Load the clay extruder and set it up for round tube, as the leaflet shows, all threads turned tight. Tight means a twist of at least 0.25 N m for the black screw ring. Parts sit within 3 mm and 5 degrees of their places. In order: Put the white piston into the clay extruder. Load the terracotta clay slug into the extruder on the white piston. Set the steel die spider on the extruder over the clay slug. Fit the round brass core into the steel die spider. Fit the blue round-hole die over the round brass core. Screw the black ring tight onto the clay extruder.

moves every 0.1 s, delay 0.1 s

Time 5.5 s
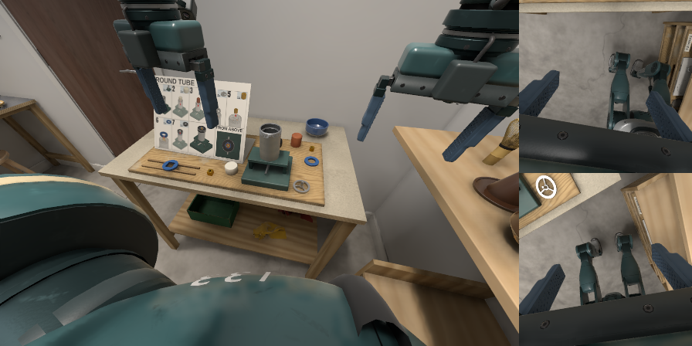C544 R557539308500600500590500457110e605497252 L467534322500600500589500455110e398492295

hold
B501501501
B502504502
B504509504
B507514506
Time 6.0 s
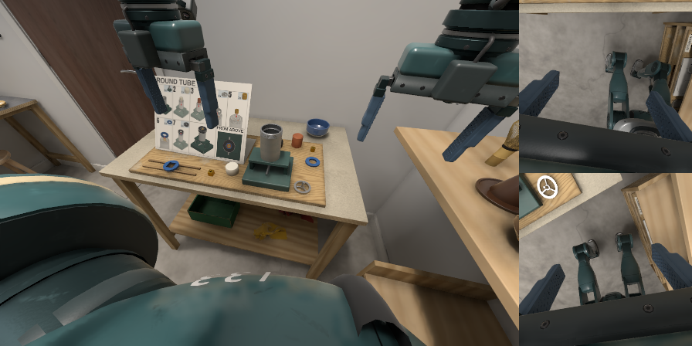C544 R557539308500600500590500457110e605497252 L467534322500600500589500455110e399492295

B509518509
B511521511
B512525512
B513528513
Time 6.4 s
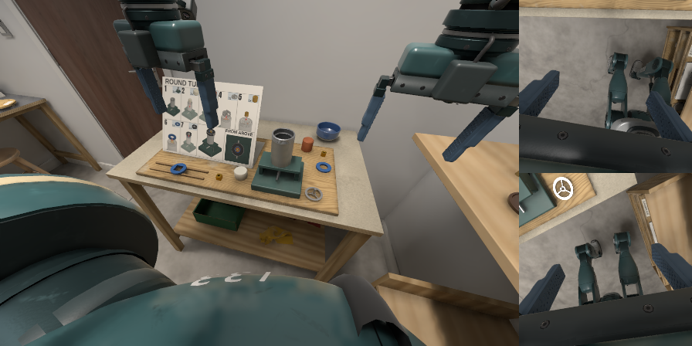C544 R557539308500600500590500457110e606497250 L467534322500600500589500455110e400492295

B515531515
B516533516
B517534517
B518536518
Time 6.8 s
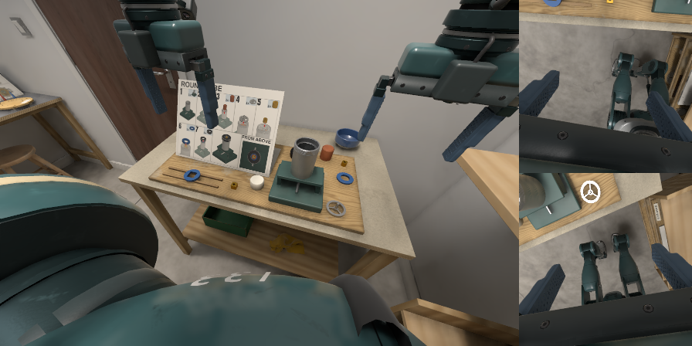C544 R557539308500600500590500456110e607497250 L467534322500600500589500455110e400492294

B518537518
B518537518
B518536518
B517536517
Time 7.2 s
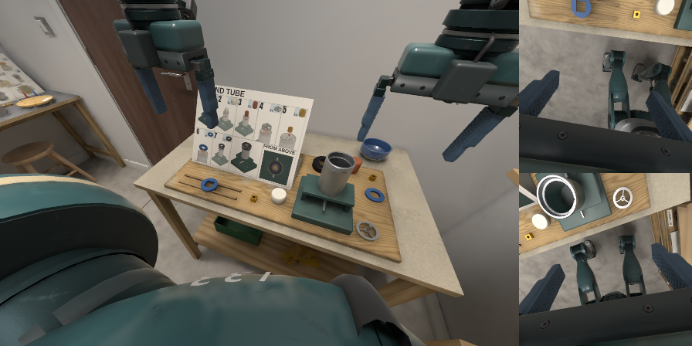C544 R557539308500600500590500456110e607497249 L467534322500600500589500455110e400492294

B517535517
B516533516
B515530515
B513527513
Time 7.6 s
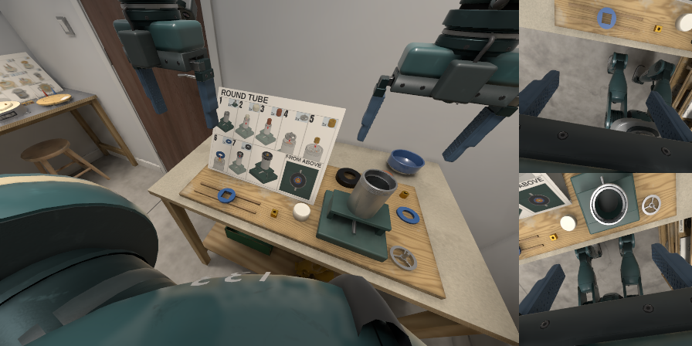C544 R557539308500600500590500456110e606497250 L467534322500600500589500455110e400492294

B512524512
B510521510
B509518509
B506513507
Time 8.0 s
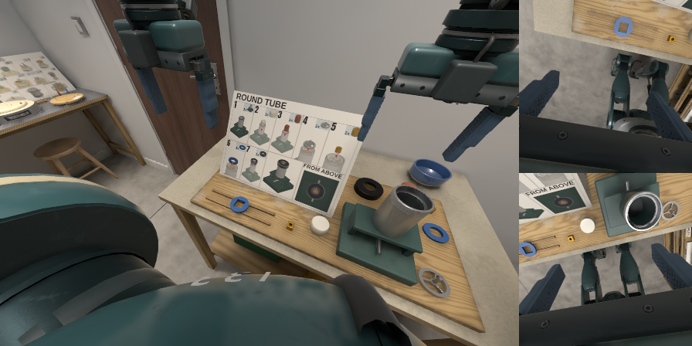C544 R557539308500600500590500456110e606497251 L467534322500600500589500455110e399492294

B504508504
B502504502
hold
hold
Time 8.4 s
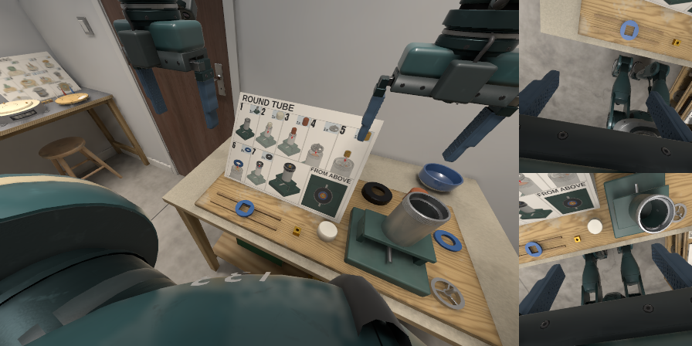C544 R557539308500600500590500456110e605497252 L467534322500600500589500455110e398492295

R500502500500501500462
R498513500500504500500
R496527499500507500500
R494541499500513500500
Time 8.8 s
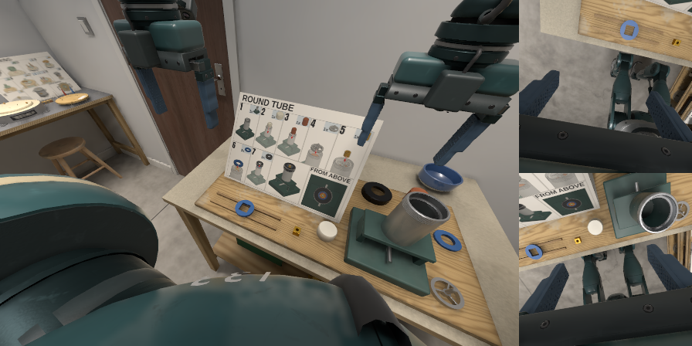C544 R556543308500600500588500453095e605498252 L467534322500600500589500455110e398492295

R492550499500520500500e503512507
R491553499500524500500e500511508
R491555499500527500500e499512510
R491555499500528500500
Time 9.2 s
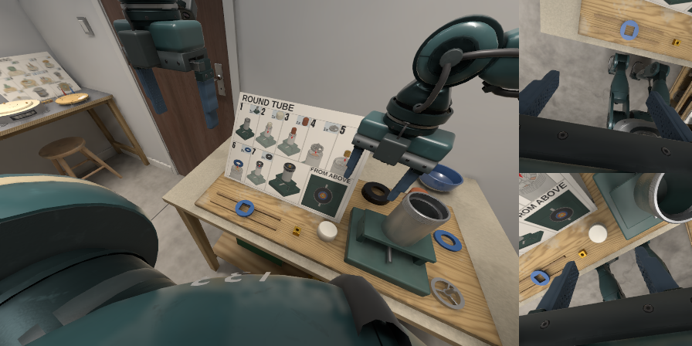C544 R553565308500600500569500428072e607503255 L467534322500600500589500455110e398492295

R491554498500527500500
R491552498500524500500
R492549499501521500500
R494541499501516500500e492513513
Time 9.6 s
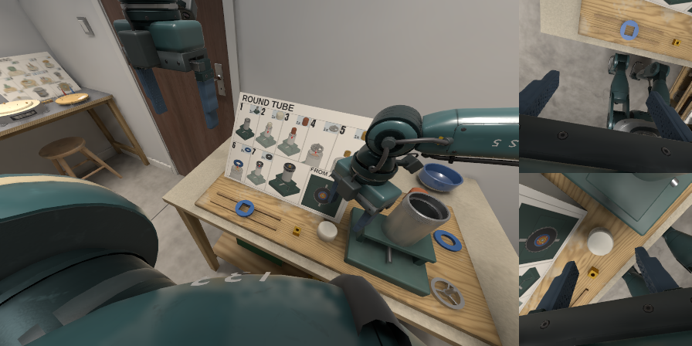C544 R549589307500600500536500407072e605510262 L467534322500600500589500455110e398492295

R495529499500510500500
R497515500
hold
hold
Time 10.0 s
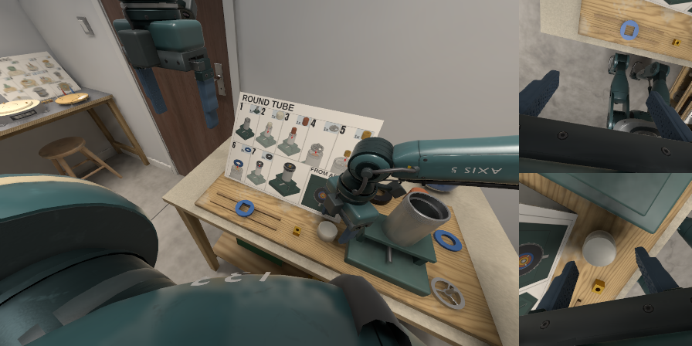C544 R547599307500600500524500403072e602515266 L467534322500600500589500455110e398492295

hold
hold
R493501497
R485503494
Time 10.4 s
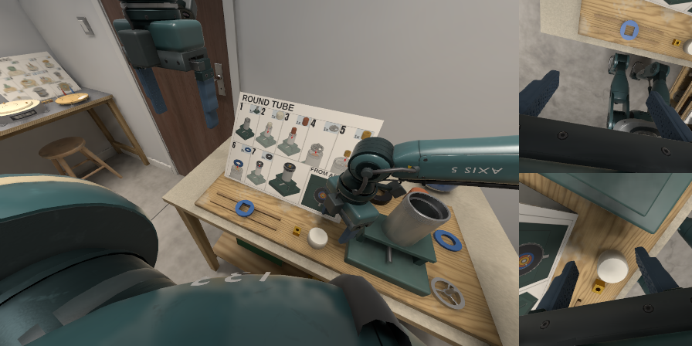C544 R546599307500600500524500403072e602515267 L467534322500600500589500455110e398492295

R482506494
R483510495
R489514496
R494517497
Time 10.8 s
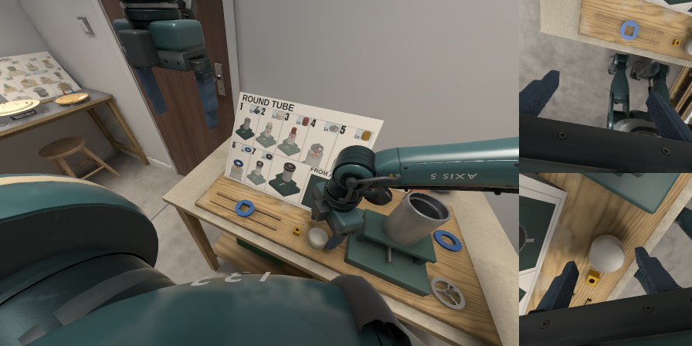C544 R540603305500600500524500403072e598516270 L467534322500600500589500455110e399492295

R497515499
R499511500500500500460
R501506500500500500460
R501502500500500500460
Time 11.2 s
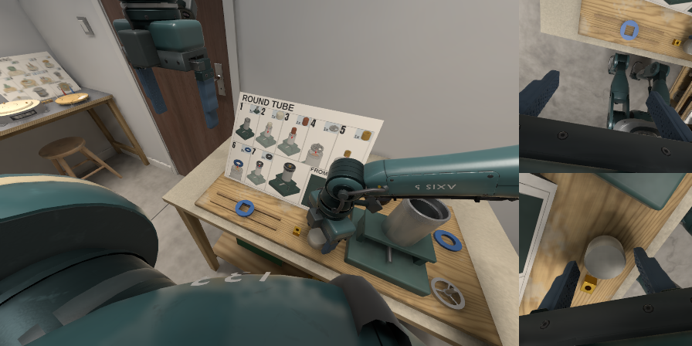C544 R539608304500600500524500403064e597519272 L467534322500600500589500455110e398492295

R500500500500500500460
R500500500500500500460
R500500500500500500490
R500500500500500500490
R500500500500500500490
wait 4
R500485500
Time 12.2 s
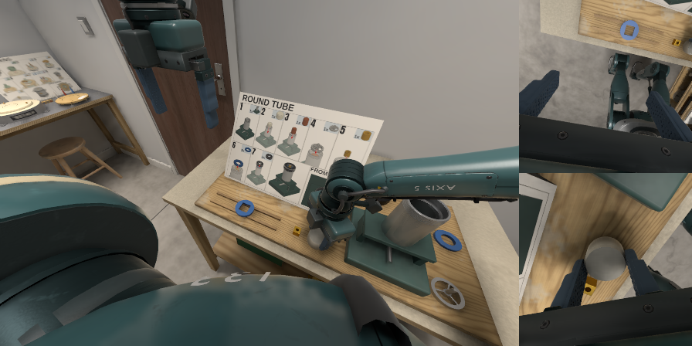C544 R539609304500600500524500403049e597520272 L467534322500600500589500455110e398492295

R502469500
R508456500
R514447499e513472478
R518444498e514471474
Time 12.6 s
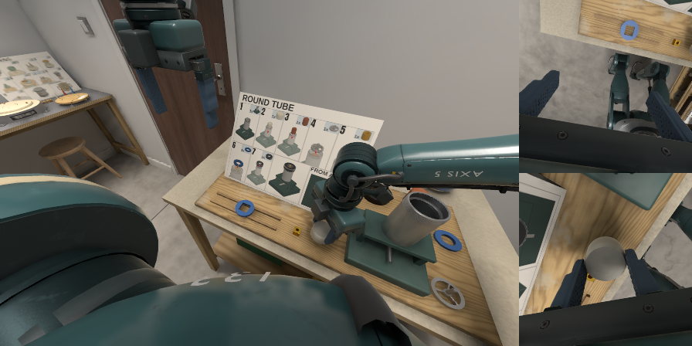C544 R540597304500600500524500403049e599514268 L467534322500600500589500455110e399492295

R521444498
R525446498
R529449498500501500500
R534453496
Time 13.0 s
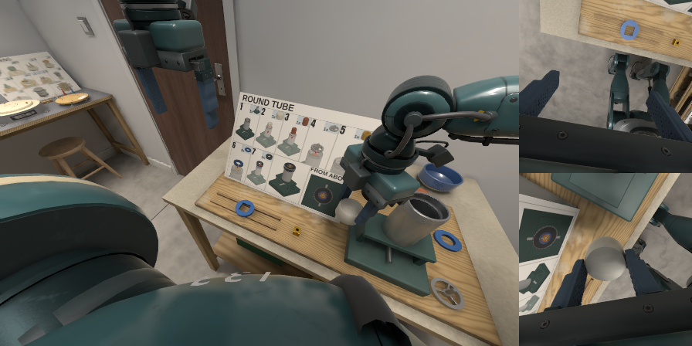C544 R550572303500600500525500403049e606503256 L467534322500600500589500455110e398492295

R541459495e516491468
R547474493e518498468
R551488492e520507470
R543502493e517511477
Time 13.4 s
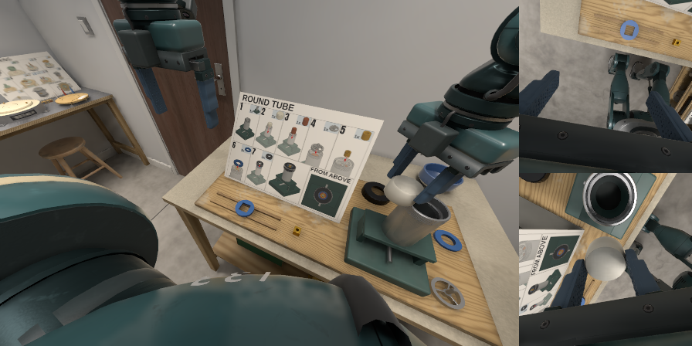C544 R567555301500600501524501403049e614500242 L467534322500600500589500455110e399492295

R532508496e512510484
R516507498
hold
R500500500
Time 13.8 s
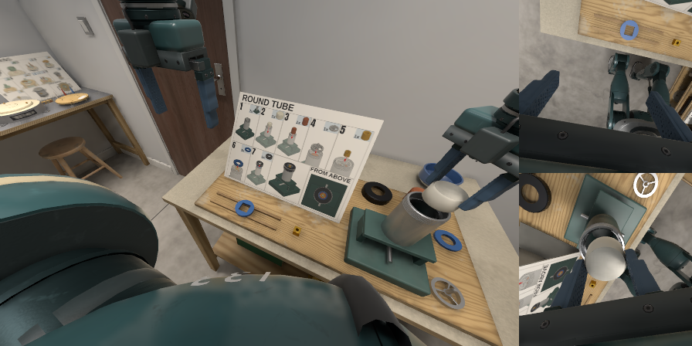C544 R582557299500600500524500403049e620504234 L467534322500600500589500455110e398492295

hold
hold
R499502503
R498505505
R499508504
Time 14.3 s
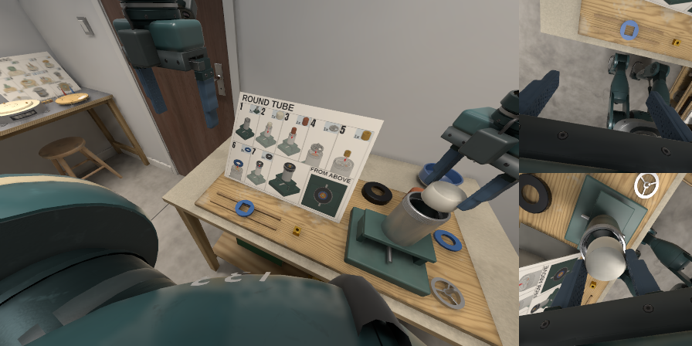C544 R581558300500600500524500403049e619504235 L467534322500600500589500455110e398492295

R499509501
R499510500
R500511500
R501511500
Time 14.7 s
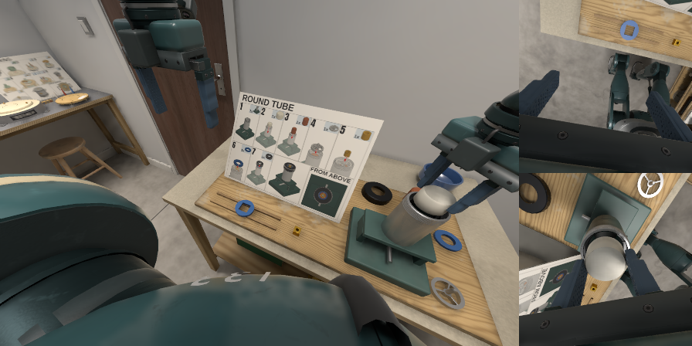C544 R581561300500600500524500403049e620505236 L467534322500600500589500455110e398492295

R500510499
R500508500
R500506500500500500512
R500504500
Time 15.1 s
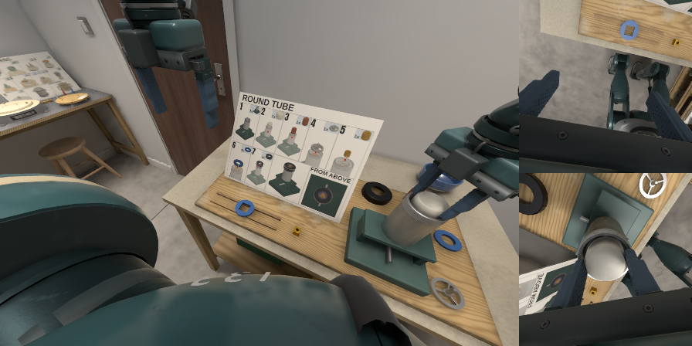C544 R581566300500600500524500403049e621507236 L467534322500600500589500455110e398492295

hold
hold
hold
hold
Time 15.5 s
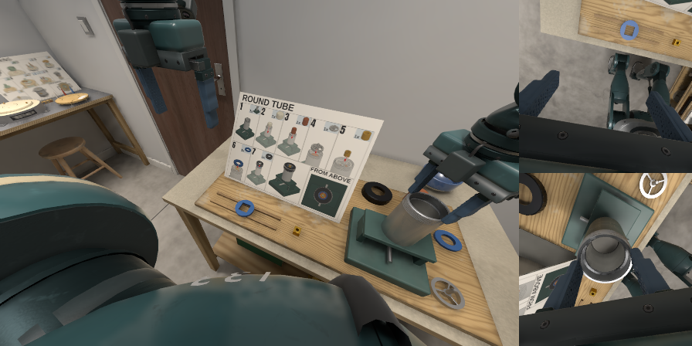C544 R581566300500600500524500403061e621508237 L467534322500600500589500455110e398492295

hold
R503486502500499500500
R508474507500497500508
R521475519500494500500e495493505
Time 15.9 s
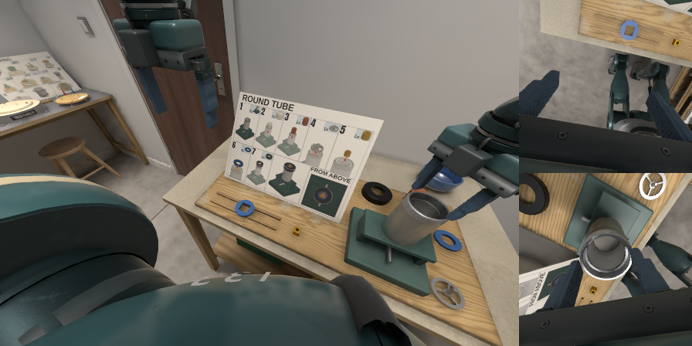C544 R582562301500600501525500403062e620507236 L467534322500600500589500455110e398492295

R534484530500491500500e494498512
R541500534500489500500e496507517
R541517534500487500500e497515521
R538530532500486499500e497519522
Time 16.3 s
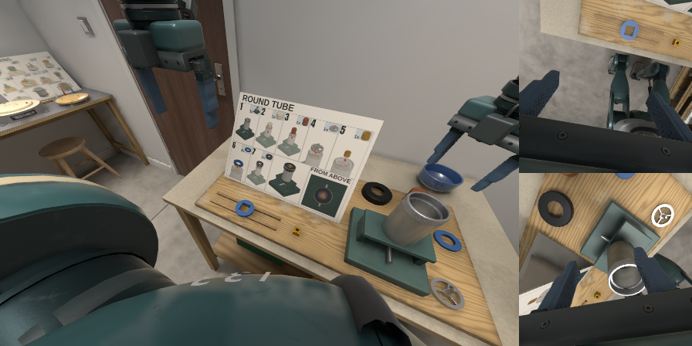C544 R597558314499600500539500408069e618507241 L467534322500600500589500455110e398492295

R535539529500486499500e496522522
R532544527500486499500
R530546525500486499500
R528546525501487500500
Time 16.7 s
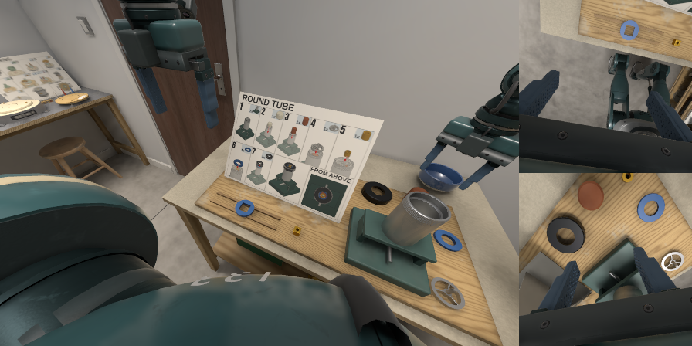C544 R612575326500600499557500418069e616516251 L467534322500600500589500455110e398492295

R527544524501489500500
R523535520501492499500
R517525515501495499500
R509513508
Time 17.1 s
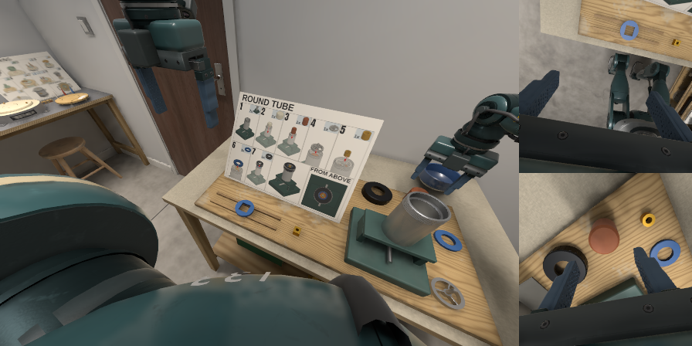C544 R623592336499600500569500427069e611529261 L467534322500600500589500455110e398492295

R503504503
hold
hold
R500508500
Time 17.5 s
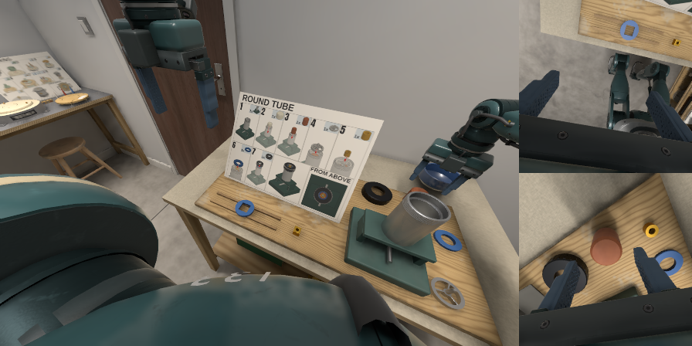C544 R624594337500600500569501428069e609531264 L467534322500600500589500455110e398492295

R499515499
R499518499
R500517499
R499515500
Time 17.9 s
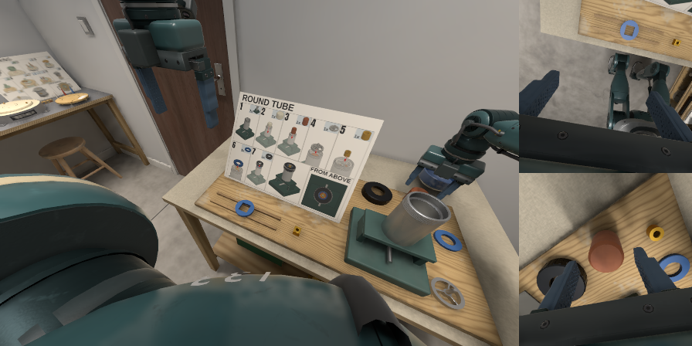C544 R624600337500600500569500428069e609534264 L467534322500600500589500455110e398492295

R500511500500500500474
R500506500
hold
hold
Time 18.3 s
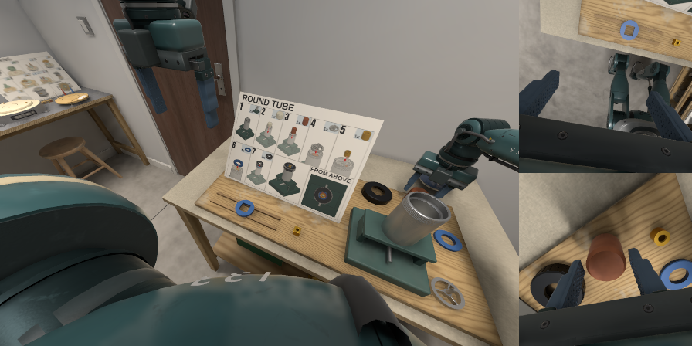C544 R624604337500600500569500428052e609536264 L467534322500600500589500455110e398492295

hold
hold
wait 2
R499486500
R498472499
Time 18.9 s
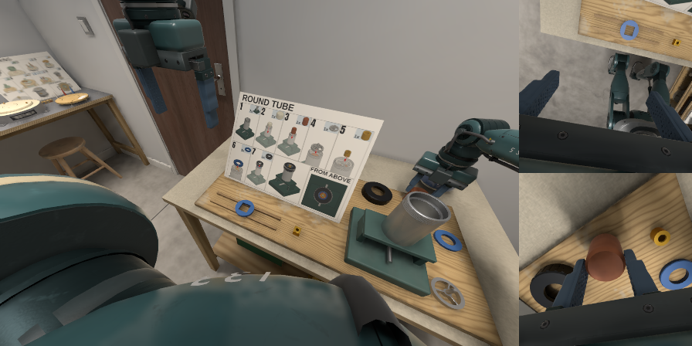C544 R624604337500600500569500428046e609536264 L467534322500600500589500455110e398492295

R492459494
R485453487
R481449483e512468480
R478451481e509468480
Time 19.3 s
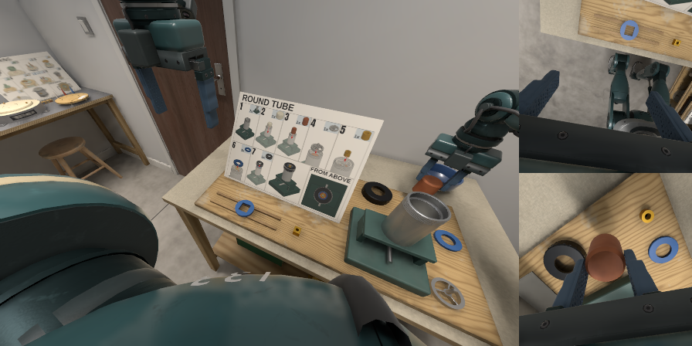C544 R619585333500600501569500428046e613527259 L467534322500600500589500455110e398492295

R476453479e507471480
R474454478e505475481
R473455477e503476483
R470457475
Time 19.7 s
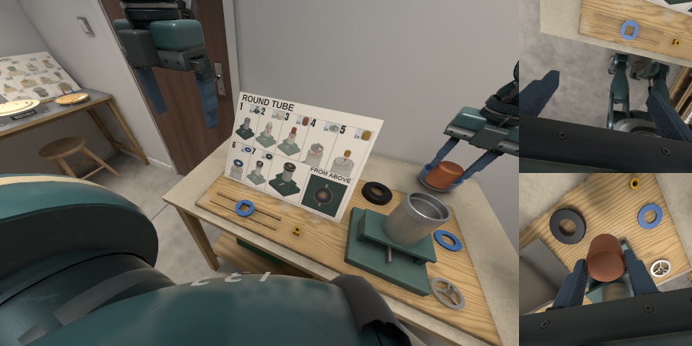C544 R608565324500600501569500428046e616515250 L467534322500600500589500455110e398492295

R467464472
R463470469499500501500
R461482467
R462494468e503491484
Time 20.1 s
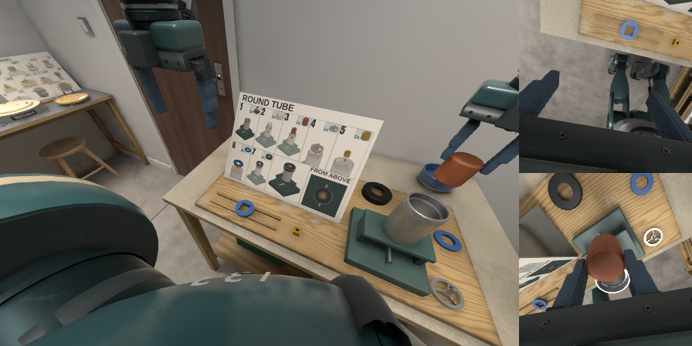C544 R594550311500600500570500428046e618506242 L467534322500600500589500455110e398492295

R468503474
R476507481
R487506490
R496502497
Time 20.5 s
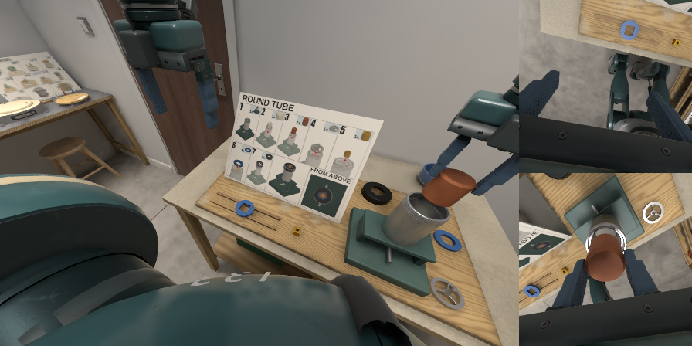C544 R581552300500600500570500428046e619504236 L467534322500600500589500455110e398492295

hold
hold
R501506500
R501512500
R500515500
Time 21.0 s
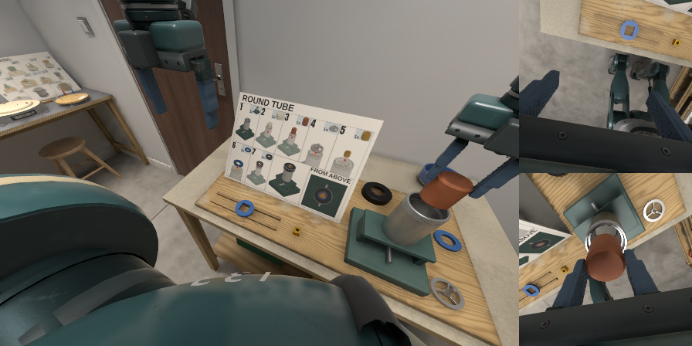C544 R581553300500600500570500428046e619505236 L467534322500600500589500455110e398492295

R500514500
R500514500
R500515499
R500514500
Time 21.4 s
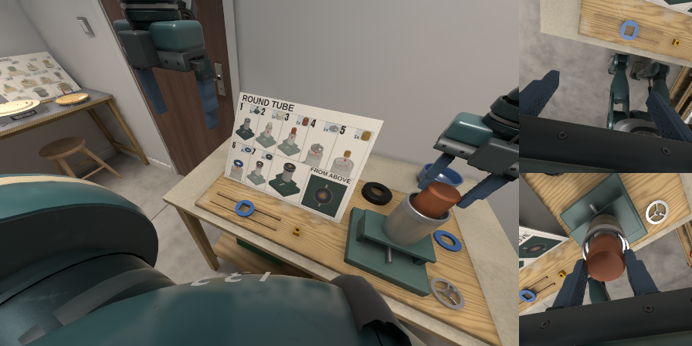C544 R581560300500600500569500428046e621508237 L467534322500600500589500455110e398492295

R500512500e501502500
R500510500
R499507500500500500511
R500504500
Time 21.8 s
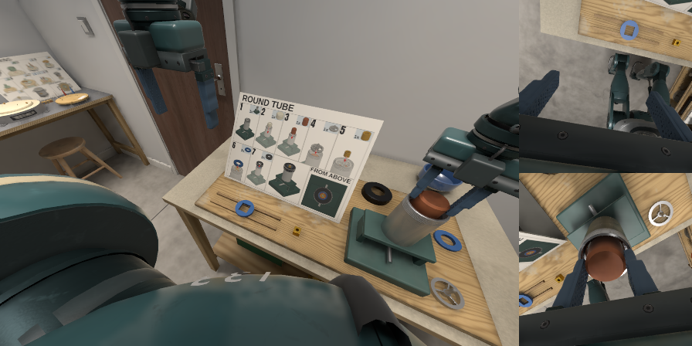C544 R581566300500600500569500428046e621509237 L467534322500600500589500455110e398492295

R500501500
hold
hold
hold
R502487498
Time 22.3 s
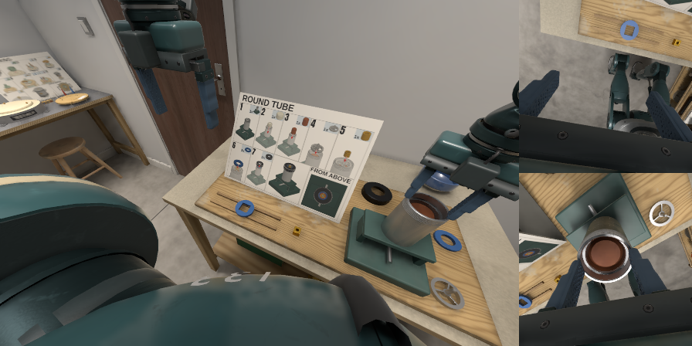C544 R581567300500600500569500428057e621510237 L467534322500600500589500455110e398492295

R506476494500500500475
R518475483
R530483472
R536501466e514510457
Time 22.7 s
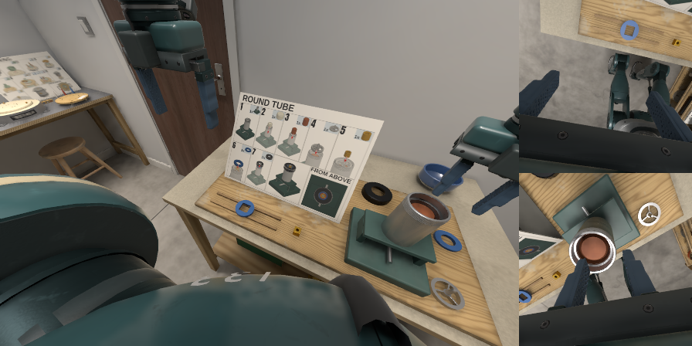C544 R587558295500600500569500428039e623508232 L467534322500600500589500455110e399492295

R536518466
R531532470
R527541474
R521548479
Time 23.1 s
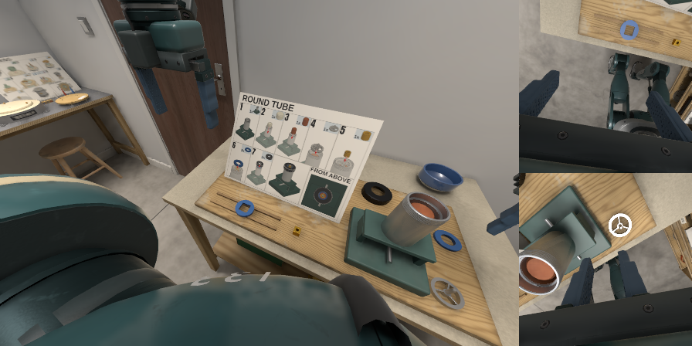C544 R601567281500600500569500428032e629516213 L467534322500600500589500455110e398492295

R514551483
R506552488
R500550493e501511498
R495541497
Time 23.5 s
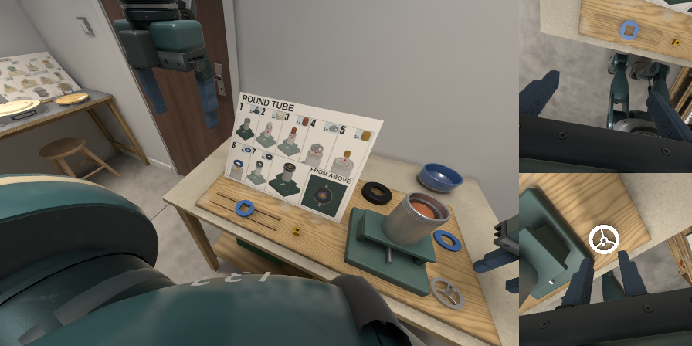C544 R607590275500600500569500428032e631527204 L467534322500600500589500455110e398492295

R493527500
R495514500
hold
hold
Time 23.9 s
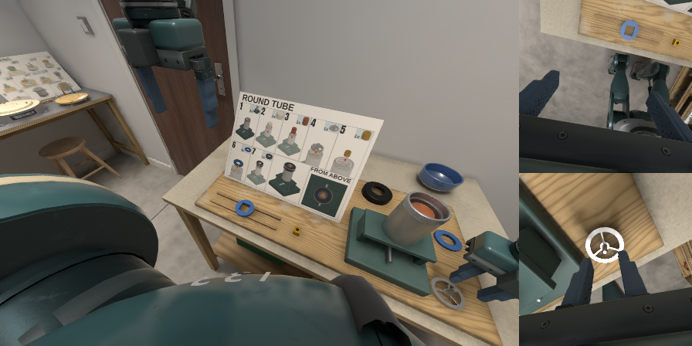C544 R604600274500600500569500428032e631529206 L467534322500600500589500455110e398492295

hold
R500500500
R500501500
R500507500
R500514501
R500517501
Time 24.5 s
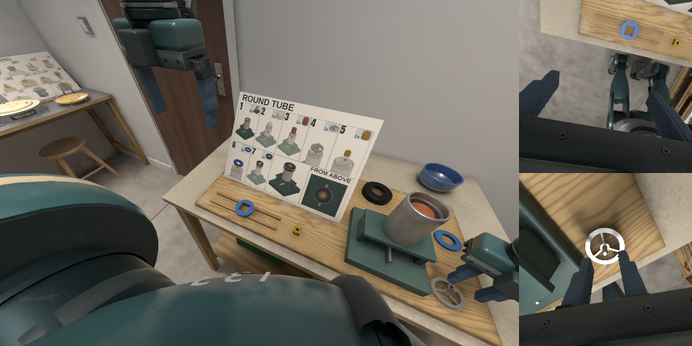C544 R604602274500600500569500428032e631529207 L467534322500600500589500455110e399492295

R500517500
R500514500
R500511500500500500468
hold
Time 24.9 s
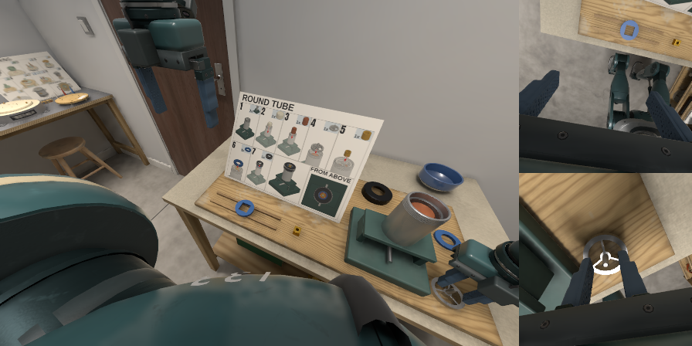C544 R604609275500600500569500428032e631531208 L467534322500600500589500455110e398492295

R500502500
hold
hold
hold
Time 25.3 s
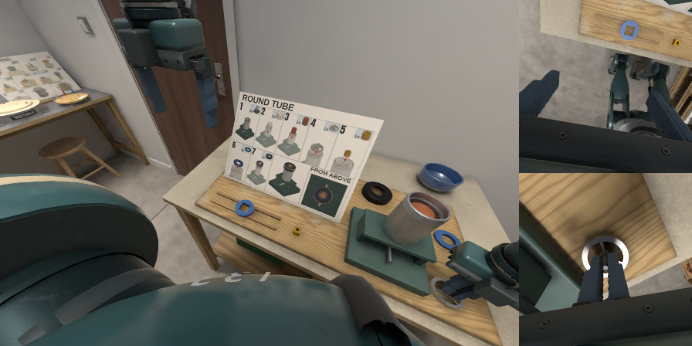C544 R604610275500600500569500428008e632532209 L467534322500600500589500455110e399492295

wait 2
R500486500500499500500
R500470500500498500500
R499455501500497500500
R498446503500495500500e498483495
